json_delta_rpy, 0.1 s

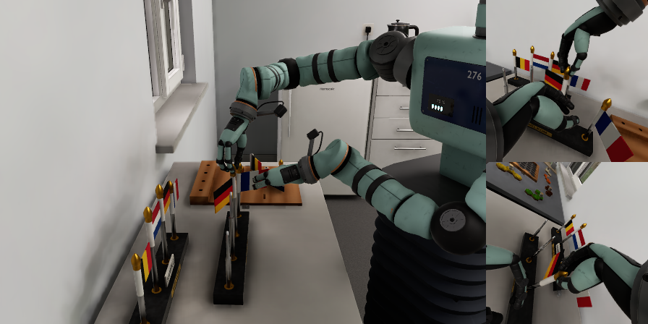R 505 -230 205, -1 -2 -100, 90 43 -1, 9, tips 12 29 104, 20 50 105, 5 51 104. L 431 -232 153, 17 -83 -53, -98 -20 0, 13, tips 13 -27 104, 18 -52 106, 4 -52 105. Base. Camera 841 601 589, -37 -85 -38, -92 40 -1

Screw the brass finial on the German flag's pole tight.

{"right": {"position": {"x": 0.1, "y": 0.4, "z": -0.2}, "rotation": {"roll": 0.1, "pitch": -0.1, "yaw": -11.3}, "grip": 0.00}}
